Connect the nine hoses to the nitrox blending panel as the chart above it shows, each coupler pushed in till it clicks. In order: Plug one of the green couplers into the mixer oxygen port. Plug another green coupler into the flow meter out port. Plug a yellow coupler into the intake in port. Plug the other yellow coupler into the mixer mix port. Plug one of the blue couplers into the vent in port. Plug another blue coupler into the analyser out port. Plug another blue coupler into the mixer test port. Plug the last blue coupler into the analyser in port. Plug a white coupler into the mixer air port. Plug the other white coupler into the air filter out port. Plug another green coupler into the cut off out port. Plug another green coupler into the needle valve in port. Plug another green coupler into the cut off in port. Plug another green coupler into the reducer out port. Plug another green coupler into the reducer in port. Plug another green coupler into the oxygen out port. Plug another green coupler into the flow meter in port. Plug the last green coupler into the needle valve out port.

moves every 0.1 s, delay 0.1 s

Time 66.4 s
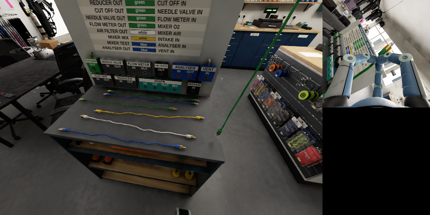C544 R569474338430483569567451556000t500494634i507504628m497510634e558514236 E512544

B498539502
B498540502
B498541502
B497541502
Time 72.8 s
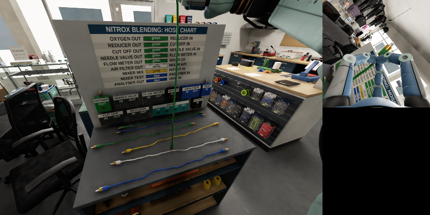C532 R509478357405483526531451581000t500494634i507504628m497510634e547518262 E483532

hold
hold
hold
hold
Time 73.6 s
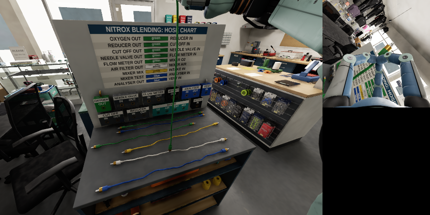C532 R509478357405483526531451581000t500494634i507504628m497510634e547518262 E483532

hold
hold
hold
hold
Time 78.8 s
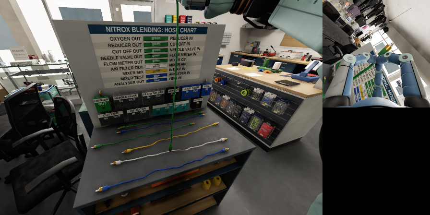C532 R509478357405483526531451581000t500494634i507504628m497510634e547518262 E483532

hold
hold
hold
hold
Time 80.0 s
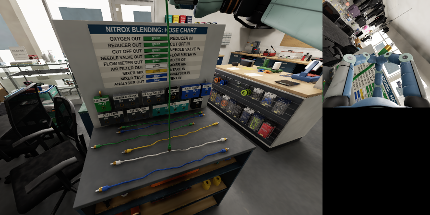C532 R499478353405483526531451581000t500494634i507504628m497510634e546517256 E483532

R471499489
R472499488
R471500489
R471500489
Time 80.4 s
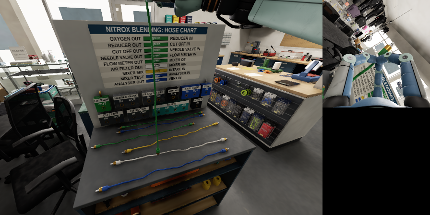C532 R486478348405483527532451581000t500494634i507504628m497510634e547516249 E483532

R471500489500501500500
R471499489
R472499488
R472499489
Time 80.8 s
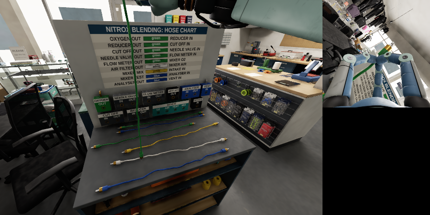C532 R473478343405483527532451581000t500494634i507504628m497510634e550516246 E483532

R476500491
R481500493
R486500494
R491501496
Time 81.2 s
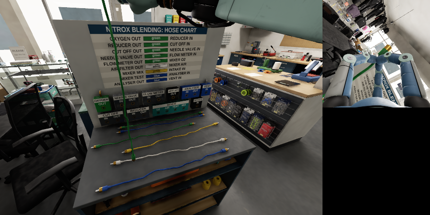C532 R464478340405483527532451581000t500494634i507504628m497510634e552516246 E483532

R499508499499502497500
R508517502497503493500
R515527502496503489500
R519534503495504487500
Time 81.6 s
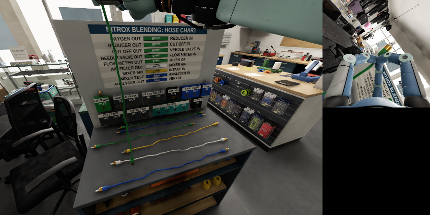C532 R467486340405493531530451581000t500494634i507504628m497510634e553516242 E483532

R523537504494506485500
R526539505493508484500
R527538504493509484500
R528535504493510484500
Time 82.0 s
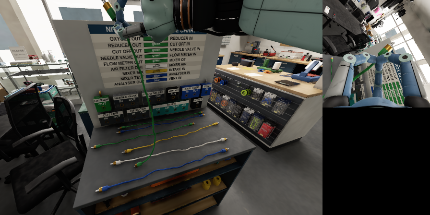C532 R477503342410516540529452583000t500494634i507503628m497510634e552516235 E483532

R529532505492511485500
R530530505492512486500
R531529506492512487500
R533529506491513489500
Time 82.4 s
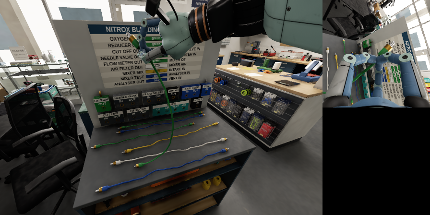C532 R489515344421535550532455583000t500494634i507503628m497510634e551517231 E483532

R535529508491515490500
R536529509491515491500
R536527509491515492500
R537527510491516493500
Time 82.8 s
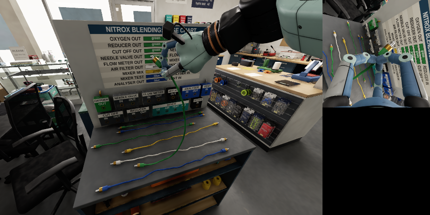C532 R507530348441554560545461580000t500494634i508503628m497510634e548517227 E483532

R538527511492517493500
R538527512492517494500
R538527512491517495500
R538528513491517495500
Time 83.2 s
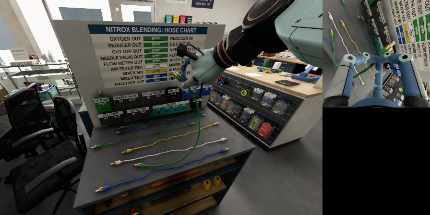C532 R522540352458564564559466573000t500494634i508503628m498510634e546517227 E483532

R537531514492517495500
R534535515492516495500
R529540517492515495500
R523543519492514495500
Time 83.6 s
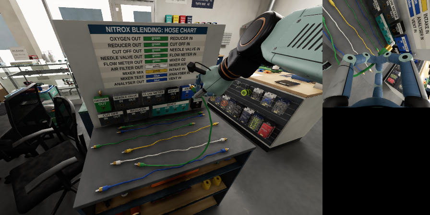C532 R538555358478575563573470561000t500494634i508503628m498510634e544517232 E483532

R514547520493511496500
R504550520495508497500
R494550519496505497500
R487549518496502498500
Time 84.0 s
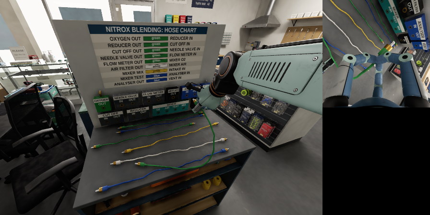C532 R542578367492582557580471553000t500494634i508503628m498510634e547516245 E483532

R481549518
R476548518498498500500
R474546516
R474544516498498500500
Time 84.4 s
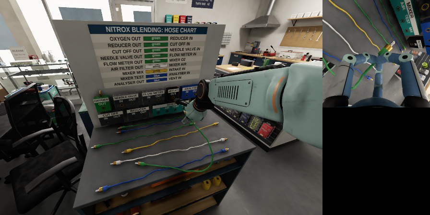C532 R533599375492584554579473555000t500494634i508503628m498510634e547518259 E483532

R472544517498498500500
R470543518498498500500
R467540519497500500500
R465537520497501500500
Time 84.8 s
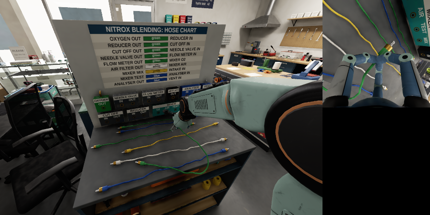C532 R520618382492586550578475557000t500494634i508503628m498510634e543523276 E483532

R465532525497501500500
R468527530497501500500
R476519533
R485510532
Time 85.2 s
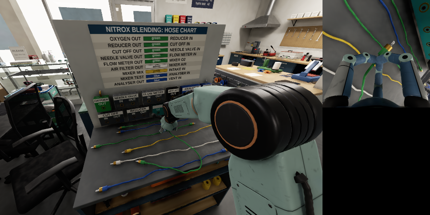C532 R507630394493589546579477557000t500494634i508503628m498510634e536533293 E483532

R491505525
R495503517
R497501509t500519484i484492487m520480475
Rt500516488i489495492m516482481
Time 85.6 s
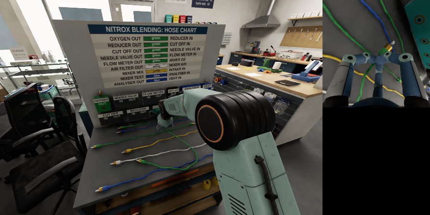C532 R504631402493589546579477557000t500494634i508503628m498510634e534538299 E483532

hold
hold
Ri488494491
Rt500516487
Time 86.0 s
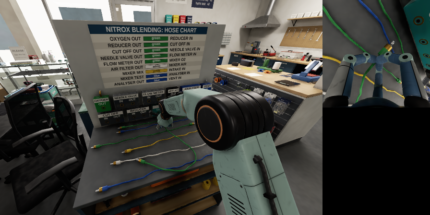C532 R504631403493588546579477557000t500495634i508503629m498510635e534538299 E483532

hold
hold
R498498511499501500500
R495496521498503500500
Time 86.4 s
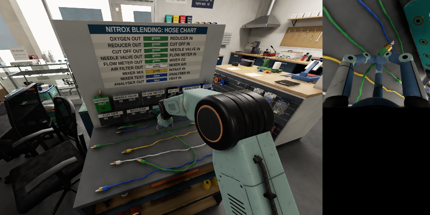C532 R504631405493589546579477557000t500495634i508503629m498510635e533539301 E483532

R493496527496504499500
R492496528496504499500
R493497524497503500500
R495497519499502500500
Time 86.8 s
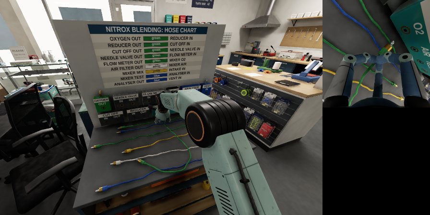C532 R501629415496591541582480554000t500495634i508503629m498510635e530549310 E483532

R497498510500501500500
R499500503
R500500500
hold
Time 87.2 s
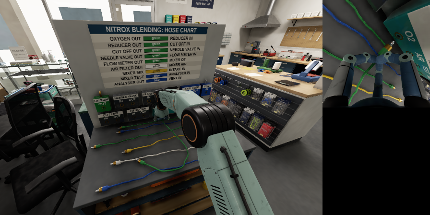C532 R500629418496591541582480553000t500495634i508503629m498510635e529552312 E483532

hold
hold
hold
hold
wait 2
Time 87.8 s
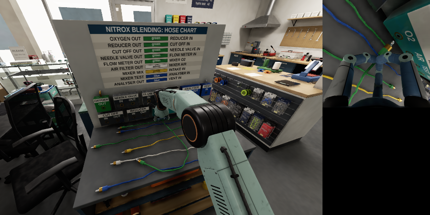C532 R500629418496591541582480553000t500495634i508503629m498510635e529552312 E483532

hold
hold
R500500502
R499500504
R498500505
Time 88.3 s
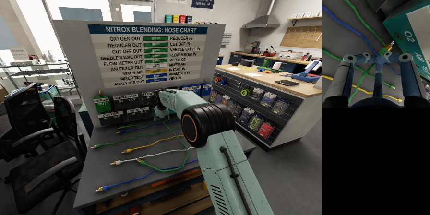C532 R500629419496591541582480553000t500495634i508503629m498510635e529553313 E483532

R497500505
R498500505501500500500
R498499505
R498500505
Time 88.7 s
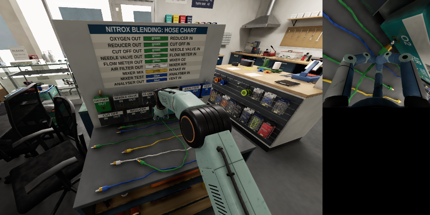C532 R499629421496591541582479553000t500495634i508503629m498510635e529554314 E483532

R498500506
R499500506
R499499506
R498500506t500517486i487494490m517482479
